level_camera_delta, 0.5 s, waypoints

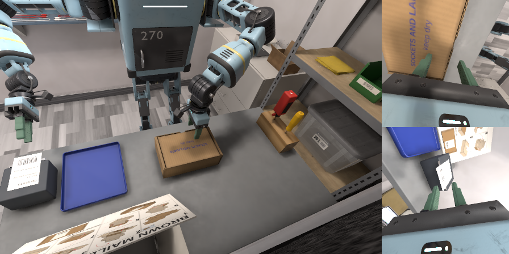R -485 562 374, 33 34 -88, 12 -94 -32, 30. L 82 590 484, 0 100 0, -33 0 94, 62. Base. Camera 673, 9 76 64, 99 -12 0

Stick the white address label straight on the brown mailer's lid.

R500500499500500500500 L522446469493481512439 B500500500
